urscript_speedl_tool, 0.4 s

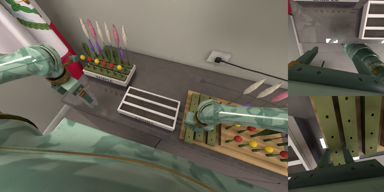R 243 593 160, 1 100 2, 94 0 -33, 38. L -284 437 264, 3 100 6, 85 0 -53, 110. Base. Camera 640, 0 86 50, 100 0 0

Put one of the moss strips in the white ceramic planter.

speedl(in_tool([0.023, -0.044, -0.127, 0.00, 0.07, -0.51]), a=5) # right
rq_move(187) # right
speedl(in_tool([0.000, 0.000, 0.000, 0.00, 0.00, 0.00]), a=5) # left
rq_move(0) # left
set_base([0.000, 0.000, 0.000])
